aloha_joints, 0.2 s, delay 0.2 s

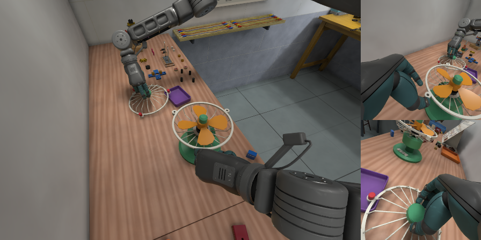R joints 36 34 -38 52 86 -81 -90, 524 -310 65, -14 0 -99, 5 100 0, 41, tips 15 13 124, 24 70 126, 6 69 126, -10 43 56. L joints 2 36 -17 109 75 -61 1, 430 128 189, -31 -57 -76, -88 48 0, 17, tips 16 -24 125, 15 -69 126, 7 -44 74, -10 -40 66. Torso joints 485. Base. Camera 568 296 560, -21 -61 -76, -94 34 -1
[0.030, 0.628, -0.305, 1.896, 1.303, -1.059, 0.025, 0.18, 0.016, -0.024, 0.125, 0.015, -0.069, 0.126, 0.007, -0.044, 0.074, -0.010, -0.040, 0.066, 0.635, 0.587, -0.655, 0.905, 1.495, -1.411, -1.564, 0.43, 0.015, 0.013, 0.124, 0.024, 0.070, 0.126, 0.006, 0.069, 0.126, -0.010, 0.043, 0.056, 0.485, 0.000, 0.000, 0.000]

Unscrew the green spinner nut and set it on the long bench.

[0.003, 0.604, -0.335, 1.904, 1.253, -1.020, 0.039, 0.17, 0.015, -0.025, 0.125, 0.015, -0.069, 0.126, 0.007, -0.044, 0.074, -0.010, -0.040, 0.066, 0.621, 0.618, -0.642, 0.984, 1.501, -1.425, -1.507, 0.62, 0.015, 0.009, 0.124, 0.024, 0.083, 0.126, 0.006, 0.082, 0.126, -0.010, 0.040, 0.062, 0.485, 0.000, 0.000, 0.000]
